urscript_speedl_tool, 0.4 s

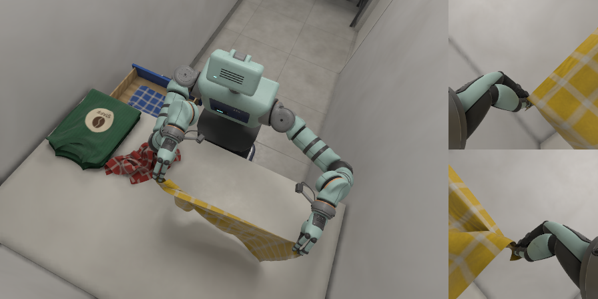R -117 684 245, -32 71 -63, -14 -69 -71, 0, tips 14 34 104, 18 43 106, 4 39 105. L 272 709 61, -36 73 -58, 31 68 66, 0, tips 11 -36 104, 18 -39 104, 3 -38 105. Base. Camera 1898, 9 89 45, 99 -10 0

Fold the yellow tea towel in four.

speedl(in_tool([0.011, -0.036, 0.031, -0.04, 0.19, 0.22]), a=5) # right
rq_move(255) # right
set_thumb([0.000, 0.000, 0.000]) # right
set_index([0.000, 0.000, 0.000]) # right
set_middle([0.000, 0.000, 0.000]) # right
speedl(in_tool([-0.013, 0.005, -0.019, 0.08, -0.19, 0.00]), a=5) # left
rq_move(255) # left
set_thumb([0.000, 0.000, 0.000]) # left
set_index([0.000, 0.000, 0.000]) # left
set_middle([0.000, 0.000, 0.000]) # left
set_base([0.000, 0.000, 0.000])
